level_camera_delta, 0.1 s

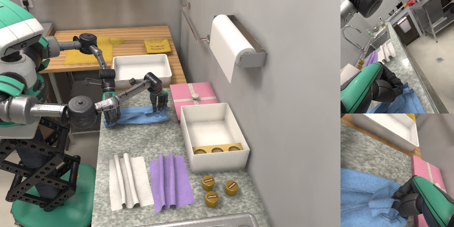R -69 842 1053, -4 99 -16, 24 16 96, 0, tips 16 38 125, 22 52 126, 4 47 125, -12 47 122, -28 49 110. L -286 847 963, 2 99 -17, -19 17 97, 0, tips 15 -40 125, 22 -53 126, 2 -49 125, -13 -48 122, -28 -50 110. Base. Camera 890, 0 64 77, 100 0 0

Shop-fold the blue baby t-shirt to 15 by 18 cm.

R500500500t506545472i495472485m502487492r500500500l500500500 L499502504501502500517t500513499i499484500m501483501r499476501l499480501 B500500500
